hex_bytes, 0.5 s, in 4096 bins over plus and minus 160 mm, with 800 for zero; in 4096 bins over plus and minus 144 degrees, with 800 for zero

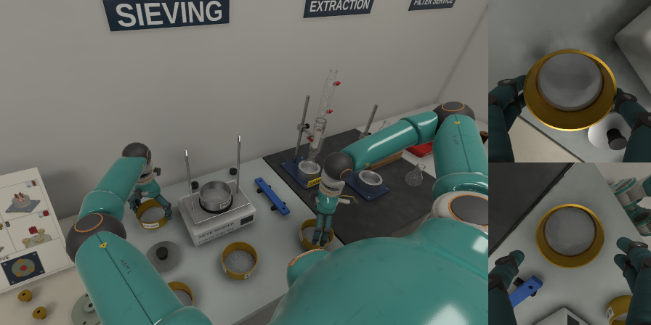R 254 648 512, -1 100 0, -18 0 -98, 116, tips 0 -67 146, 12 66 147, -12 66 147. L -277 676 568, 0 100 0, 96 0 -29, 97, tips 0 59 146, 12 -56 147, -12 -56 147. Base. Camera 729, 2 63 78, 100 -4 0

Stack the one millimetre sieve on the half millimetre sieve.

8008008008008008001448008008008008008008008008009FE9BC29A8047FB80058A800800800800800800800800800800800800
